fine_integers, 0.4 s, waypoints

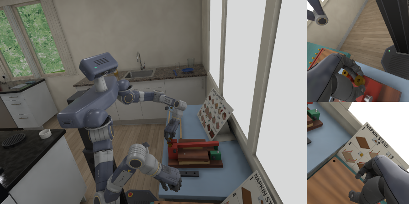R 415 -359 242, 0 0 -100, 99 17 0, 18, tips 15 24 125, 16 69 125, 7 44 74, -10 40 66, -22 39 59. L 380 95 142, 0 0 -100, 60 80 0, 18, tips 15 -33 124, 24 -66 126, 6 -66 125, -9 -41 57, -21 -40 52. Base. Camera 487 -846 887, -18 88 -43, 98 13 -13
41465,-35863,24202,20205,24039,-50,1782,1498,2362,12481,1558,6913,12542,656,4374,7378,-986,4003,6571,-2161,3910,5902,37985,9500,14229,9952,29771,52,1808,1479,-3261,12407,2422,-6586,12590,597,-6551,12497,-939,-4095,5745,-2104,-3991,5224,0,0,0

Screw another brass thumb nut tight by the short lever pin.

41414,-35924,24197,20201,24036,-39,1768,1518,2285,12478,1553,6898,12538,653,4389,7386,-990,3995,6571,-2139,3911,5904,37972,9386,14296,19398,24794,14,2253,1500,-2944,12451,2407,-6895,12601,593,-6839,12489,-939,-3995,5845,-2104,-3991,5324,0,4,-1
